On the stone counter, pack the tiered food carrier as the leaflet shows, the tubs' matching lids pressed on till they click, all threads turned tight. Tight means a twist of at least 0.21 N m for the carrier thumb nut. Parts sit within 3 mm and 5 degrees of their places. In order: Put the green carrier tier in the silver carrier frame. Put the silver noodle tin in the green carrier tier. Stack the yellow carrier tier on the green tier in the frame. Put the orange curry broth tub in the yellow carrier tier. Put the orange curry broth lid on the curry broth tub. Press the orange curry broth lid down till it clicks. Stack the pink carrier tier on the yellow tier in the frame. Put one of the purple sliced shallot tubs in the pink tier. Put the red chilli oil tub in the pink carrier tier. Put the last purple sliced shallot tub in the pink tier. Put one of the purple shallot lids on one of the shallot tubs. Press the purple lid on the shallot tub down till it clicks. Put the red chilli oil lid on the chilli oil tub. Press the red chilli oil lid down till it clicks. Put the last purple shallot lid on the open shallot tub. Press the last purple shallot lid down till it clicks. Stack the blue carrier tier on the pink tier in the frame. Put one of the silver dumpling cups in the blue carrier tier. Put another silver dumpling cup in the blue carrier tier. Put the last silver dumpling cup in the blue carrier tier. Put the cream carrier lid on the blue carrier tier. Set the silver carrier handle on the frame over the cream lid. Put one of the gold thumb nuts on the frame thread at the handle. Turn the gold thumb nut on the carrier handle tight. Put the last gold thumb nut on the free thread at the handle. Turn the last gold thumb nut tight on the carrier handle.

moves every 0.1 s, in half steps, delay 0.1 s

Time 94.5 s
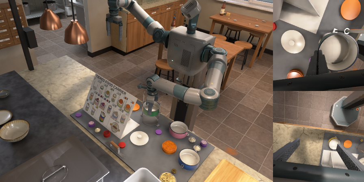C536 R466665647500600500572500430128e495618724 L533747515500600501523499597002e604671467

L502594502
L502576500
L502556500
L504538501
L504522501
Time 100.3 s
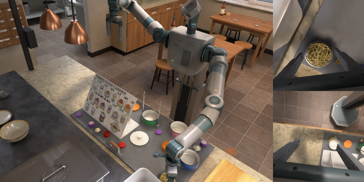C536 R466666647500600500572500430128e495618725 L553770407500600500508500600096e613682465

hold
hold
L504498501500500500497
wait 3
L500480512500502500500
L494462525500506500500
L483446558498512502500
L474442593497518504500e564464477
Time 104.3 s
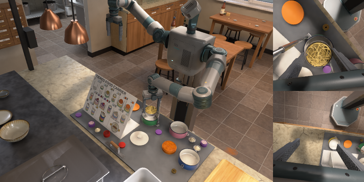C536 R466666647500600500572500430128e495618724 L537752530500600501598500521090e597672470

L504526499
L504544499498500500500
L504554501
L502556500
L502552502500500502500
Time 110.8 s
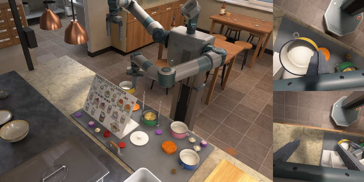C536 R466666647500600500572500430128e495618724 L510738582499600499600501491003e554665509

L631420491500422498500
L631422487500422498500
L633424479500422498500
L633428474500424498500
L631434461500436500500
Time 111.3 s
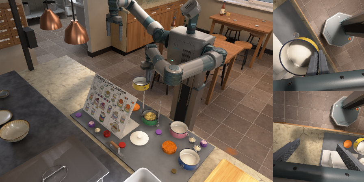C536 R466666647500600500572500430128e495618724 L536722580500600500589501545003e560656499

L623438446500452498500
L603450420498470498500
L576462396
L531484377
L489502371
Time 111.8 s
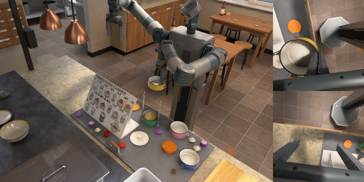C536 R466666647500600500572500430128e495618724 L558711568500600499570500572003e574647485

L458518378500500500500e595536433
L443522392e572532454
L445522419e544524474
L456516443
L473508468
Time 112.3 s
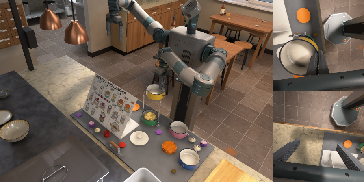C536 R466666647500600500572500430128e495618724 L552713544501600500569499572003e593653471

hold
hold
hold
hold
L502512500498498500500
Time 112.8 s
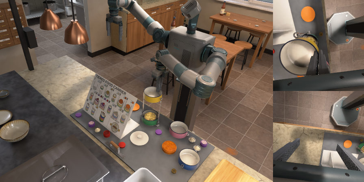C536 R466666647500600500572500430128e495618724 L548714540500600500569500572003e595654470

L500526502
L500536502
L500538500500498502500
L502534500
L504530501
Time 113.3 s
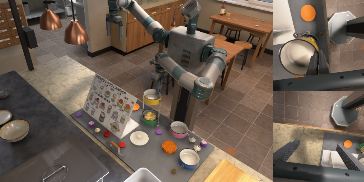C536 R466666647500600500572500430128e495618724 L547720540501600499569500573003e594658471

L504518501
hold
hold
hold
hold
L504524499
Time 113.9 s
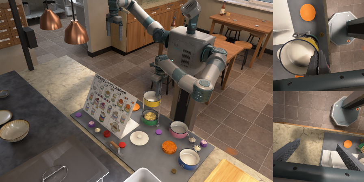C536 R466666647500600500572500430128e495618724 L547724540500600499568500573003e594661470

L502552498
L504582501
L502594500
L504602501
L502600500e507566507
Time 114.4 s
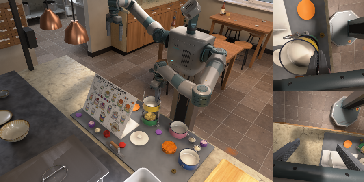C536 R466666647500600500572500430128e495618724 L547737540501600499568500573003e595669471

L504588501e507552505
L502570500e505544507
L502552500e506532503
L502536500e503526505
L504520501
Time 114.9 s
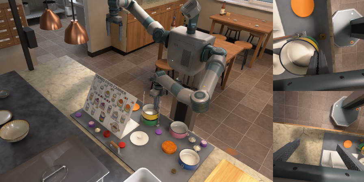C536 R466666647500600500572500430128e495618724 L547754540501600499568500573003e596680472

L504510501500500500512
hold
L502498498
hold
hold
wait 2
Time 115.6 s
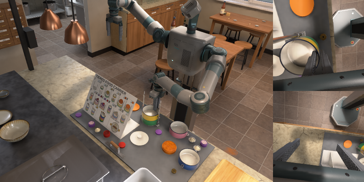C536 R466666647500600500572500430128e495618724 L547755540501600499568500573015e597682472

L504474501
L502450500
L497434493
L488436484500502500500
L470444457
L452452428500506500500
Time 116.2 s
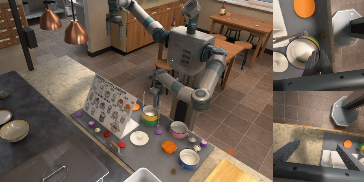C536 R466666647500600500572500430128e495618724 L547747539500600499568500573015e596677471

L446460401500506500500
L449466385500508500509
L466476378500506502500
L482484376500506502534
L505496373500506502500
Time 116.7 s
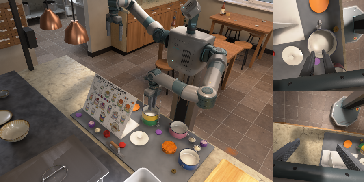C536 R466666647500600500572500430128e495618724 L537739520501600500572500570024e602669467

L522508370500506502538
L539520372500508502500e587498473
L553528376500508502513
L564536384498508500500
L571540389498506500500
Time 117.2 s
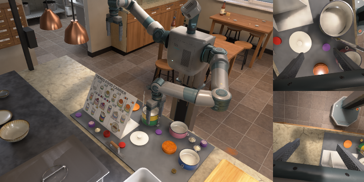C536 R466666647500600500572500430128e495618724 L540741494500600500575500566101e619669461

L580548399498506500500
L583554405500506500500
L581556417500506500500
L575554430500506500500
L558548450
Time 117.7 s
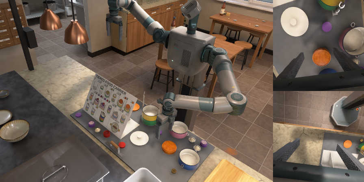C536 R466665647500600500572500430128e495619724 L556751473500600500578500563101e639672459

L542540466500504502500
L523526483
hold
hold
hold
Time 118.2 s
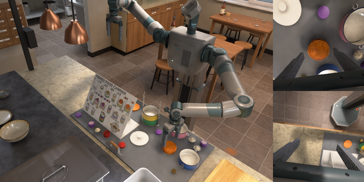C536 R466665647500600500572500430128e495618724 L564759466499600500580500560101e648675459

hold
hold
L502514498
L503530496500500498500
L505542497
L503540496e490514502
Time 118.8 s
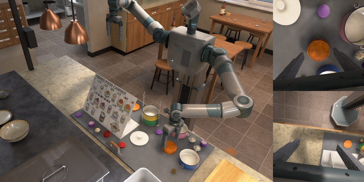C536 R466665647500600500572500430128e495618724 L564762466500600500580500561101e647676459

L502534498
L502526500
hold
L504508501
hold
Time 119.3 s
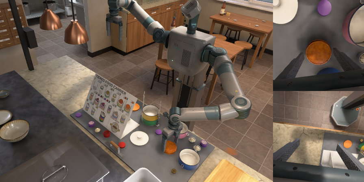C536 R466665647500600500572500430128e495618724 L564768465501600500580500560101e646679460

L502500500
hold
L502498500500500500480
hold
hold
hold
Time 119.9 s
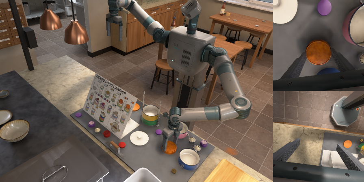C536 R466665647500600500572500430128e495618724 L564768465501600500580499560084e646679460

hold
L502498500500500502496
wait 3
L495480505
L488462514
L465440533500498502500
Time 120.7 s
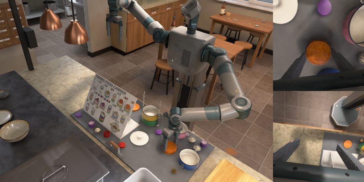C536 R466665647500600500572500430128e495618724 L564768465500600500580500560084e646679460

L445428554500498502500
L427424570499496504500
L420424577501496506500
L417428583501496506500e419474504
L417428583501496506500
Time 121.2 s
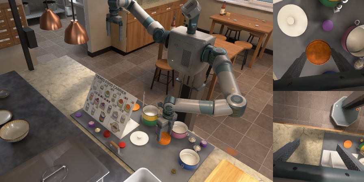C536 R466665647500600500572500430128e495618724 L553755476498600500579502562084e637675459

L420432587501496506500
L420434589501496506500
L425436594501496506500
L432440601501498506500
L449448608499500506500
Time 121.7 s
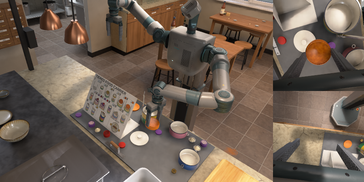C536 R466666647500600500572500430128e495618724 L535741493494600500576505564084e618670462

L469456615499502506500
L495470613498506502500
L518488606499508496500e444494522
L536508596500510490500e450500521
L548522584500512486500e459506518
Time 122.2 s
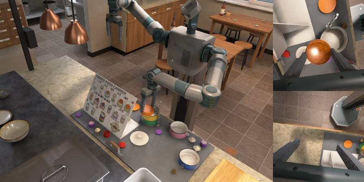C536 R466666647500600500572500430128e495618724 L529733516492600499578507563084e603667466

L547528566502510486500
L540528544502508488500
L527518524
hold
hold
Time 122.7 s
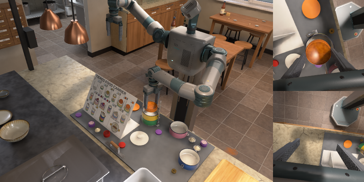C536 R466666647500600500572500430128e495618724 L537739529500600500582500558084e597669469

hold
L502498500
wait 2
L502510500
L504524501500502502500
L504542501
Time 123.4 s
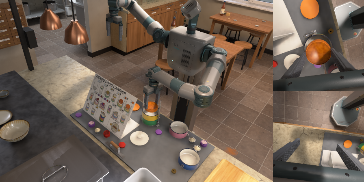C536 R466666647500600500572500430128e495618724 L537739529500600500582500557084e597669469

L504554501
L504556501
L502554500
L502544500
L502534500
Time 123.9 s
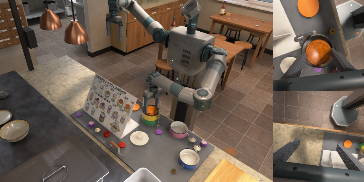C536 R466666647500600500572500430128e495618724 L537750529500600500582500557084e598676470

L504520501
L504510501500500500510
L504502501500500500507
hold
hold
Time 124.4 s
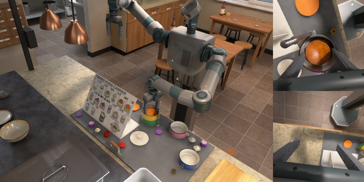C536 R466665647500600500572500430128e495618724 L537754529500600500582500557091e598679471

hold
L502498498
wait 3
L502472500
L502446500
L499426504
L496424512
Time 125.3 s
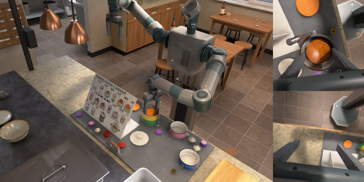C536 R466666647500600500572500430128e495618724 L537751529500600500582500557091e598677470

L477438535498498498500
L452458562497498495503
L433484585495496495500
L423506598493498495512e378498585
L420524601492498497500e381506595
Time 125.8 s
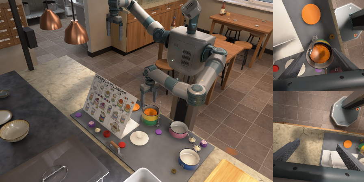C536 R466665647500600500572500430128e495618724 L531740537502600498582500558094e586671476

L422536600492498497504
L425548596492496497500
L430558591494496497500
L439568580494498497500
L450574563494498499500
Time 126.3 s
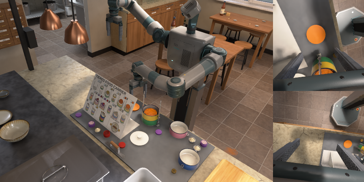C536 R466666647500600500572500430128e495618724 L514748557506600493580499560108e564674496

L469568542
L482554524
L495534509500500500500
L500516502500500500500
hold
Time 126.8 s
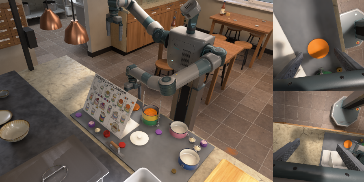C536 R466666647500600500572500430128e495618724 L507761566507599490580500560108e556682508

hold
hold
hold
L507518497
L507538495
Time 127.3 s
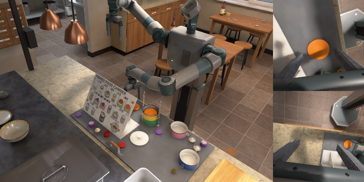C536 R466666647500600500572500430128e495618724 L507762566508599490580500560108e556682509

L509552493
L507552495
L507542495
L507532497
L504518499
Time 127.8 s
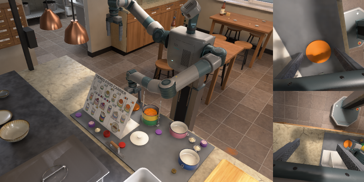C536 R466666647500600500572500430128e495618724 L507771565508599490580500560108e558687509

hold
hold
L502500500
L502500500500500502479
hold
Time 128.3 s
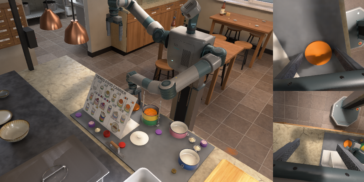C536 R466666647500600500572500430128e495618724 L508773565508599490580500560108e558689509

hold
hold
hold
L504498499500500500496
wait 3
L508470499
L516442500
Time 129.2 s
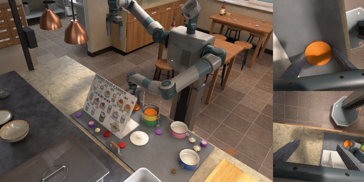C536 R466666647500600500572500430128e495618724 L508773565507599490580500560091e558689509

L536414499
L561402497
L586402493
L599406489500502498500
L610414482
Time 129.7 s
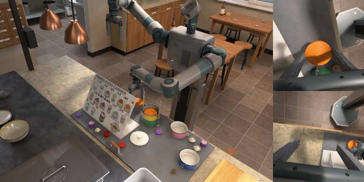C536 R466666647500600500572500430128e495618724 L516758565506599490580501560091e560680502

L613420476
L614428467500502498500
L610434454
L597448434
L578462415498502498500
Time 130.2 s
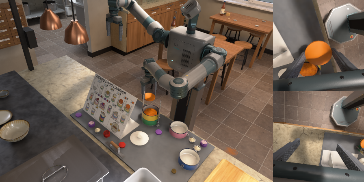C536 R466666647500600500572500430128e495618724 L537742559506599490581501559091e570671489

L540486395
L505506387500502498500
L474524393500502498500
L457530407
L456528431
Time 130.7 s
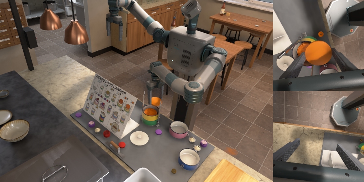C536 R466665647500600500572500430128e495618724 L545740539507599491582500558091e587668475

L465520452
L480512473
hold
L499500496
hold
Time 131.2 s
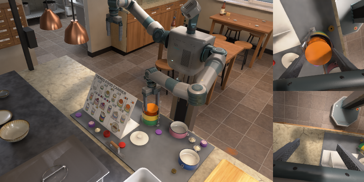C536 R466666647500600500572500430128e495618724 L538744529507599490582500558091e590670473

hold
hold
L502512502
L499526504500502502500
L501540504
L501544504
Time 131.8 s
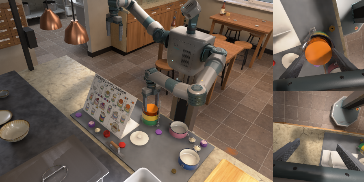C536 R466666647500600500572500430128e495618724 L537746529507599490582500557091e590671474

L502542502
L502534500
L502522500
L504510501500500500510
L504502501500500500503
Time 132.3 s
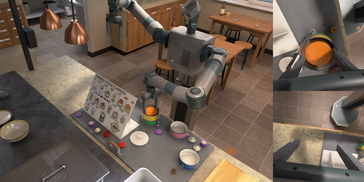C536 R466666647500600500572500430128e495618724 L537754530506599490582501557091e590676475

hold
hold
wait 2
L502492500
L504484501502498502500
L502478500511500508500
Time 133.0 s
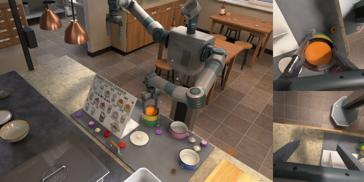C536 R466666647500600500572500430128e495618724 L537754530507599490582500557093e590677475

L504476501520500513500
L504480501520500513500
hold
hold
hold
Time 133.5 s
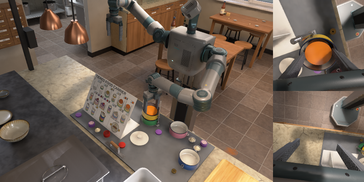C536 R466665647500600500572500430128e495618724 L537751530500600500582500557093e597677470

hold
L502496502500500500490
L502496502500500500490
L502496500500500500490
L502498498500500500490
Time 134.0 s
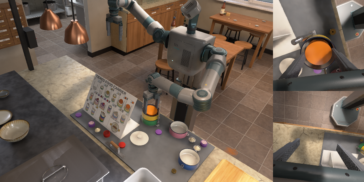C536 R466665647500600500572500430128e495618724 L537750530500600500582500557090e598677470

L502502498500500500490
L502508500
L504516501
L504522501
L504526501
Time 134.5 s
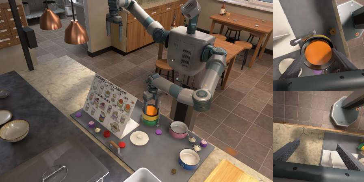C536 R466666647500600500572500430128e495618724 L537752530500600500582500557090e597677471

L502528500
L502526500
hold
hold
hold
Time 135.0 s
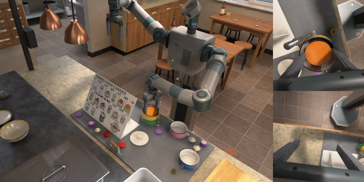C536 R466665647500600500572500430128e494618724 L537754530500600500582500557090e597679471

L502510498
L502500498500500502510
L502498498500500502504
hold
hold
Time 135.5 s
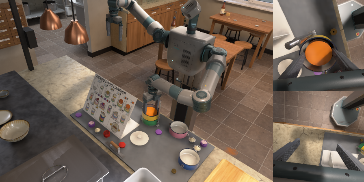C536 R466666647500600500572500430128e494618724 L537754530500600500582500557094e598679471

hold
hold
hold
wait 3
L504496501500500500505
hold
